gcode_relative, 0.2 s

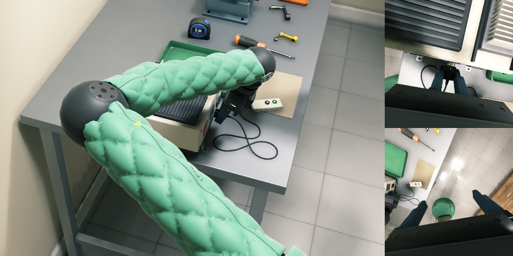R 832 -320 344, 0 0 -100, 0 -100 0, 110. L 802 83 56, 22 26 -94, 76 -64 0, 23. Camera -82 588 1063, 62 -30 -72, -38 -92 5

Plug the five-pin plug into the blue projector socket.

T1 G91 G1 X-0.5 Y-0.6 Z0.1
T2 G91 G1 X2.7 Y2.9 Z0.1 A0.0 B0.0 C0.0 S0.0
